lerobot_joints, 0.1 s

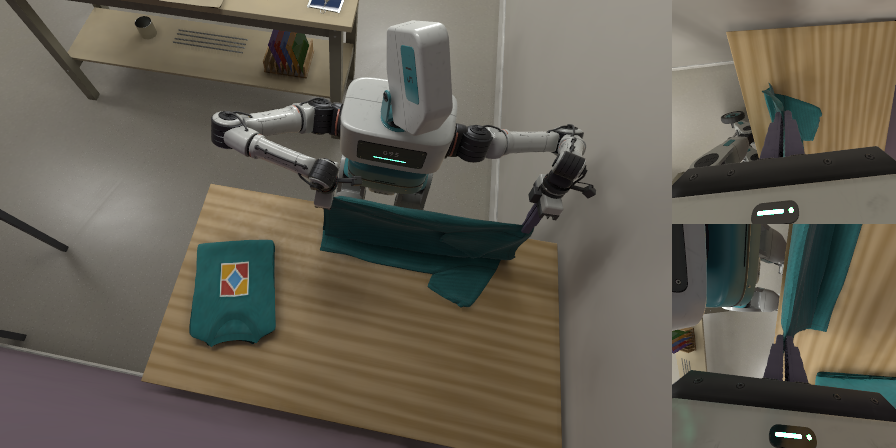R joints 124 45 -97 123 133 -95 -14, 269 -161 244, -24 -1 -97, 97 3 -24, 4. L joints 114 113 -71 133 106 -112 114, 244 450 243, 27 1 -96, 96 3 27, 4. Torso joints 322. Base. Camera 825 -18 1384, -38 -8 -92, -21 98 0
{"right_j1.pos": 124.4, "right_j2.pos": 45.0, "right_j3.pos": -97.2, "right_j4.pos": 122.6, "right_j5.pos": 133.1, "right_j6.pos": -95.4, "right_j7.pos": -14.2, "right_grip.pos": 3, "left_j1.pos": 113.9, "left_j2.pos": 113.3, "left_j3.pos": -70.9, "left_j4.pos": 132.7, "left_j5.pos": 105.9, "left_j6.pos": -111.8, "left_j7.pos": 113.5, "left_grip.pos": 3, "t1.pos": 321.9, "forward.pos": 0.0, "left.pos": 0.0, "turn_left.pos": 0.0}

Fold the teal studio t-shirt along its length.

{"right_j1.pos": 124.4, "right_j2.pos": 45.0, "right_j3.pos": -97.2, "right_j4.pos": 122.6, "right_j5.pos": 133.1, "right_j6.pos": -95.5, "right_j7.pos": -14.2, "right_grip.pos": 5, "left_j1.pos": 113.9, "left_j2.pos": 113.3, "left_j3.pos": -70.8, "left_j4.pos": 132.8, "left_j5.pos": 105.9, "left_j6.pos": -111.8, "left_j7.pos": 113.5, "left_grip.pos": 4, "t1.pos": 321.9, "forward.pos": -0.1, "left.pos": 0.0, "turn_left.pos": 0.0}
